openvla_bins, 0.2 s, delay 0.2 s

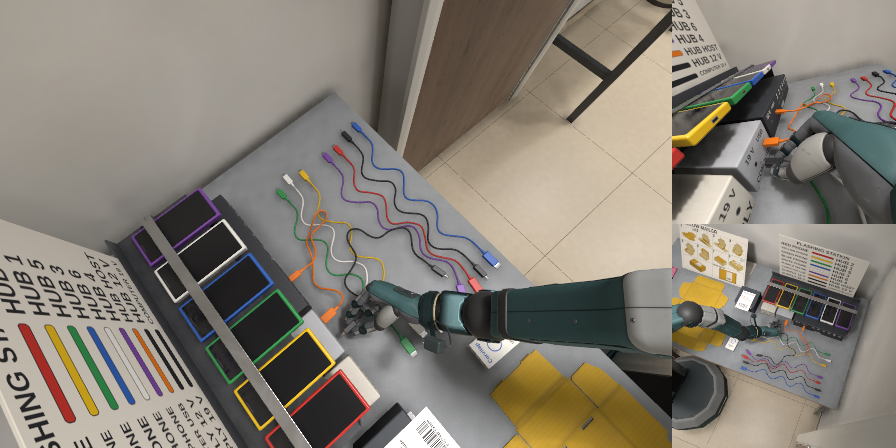R 33 184 653, -64 64 42, -51 -77 39, 0, tips 13 35 125, 17 56 126, 7 45 65. Base. Camera 719, -5 -31 -95

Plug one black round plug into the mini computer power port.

127 128 128 131 127 126 0 128 128 128 128 128 128 128 128 128 128 128 128
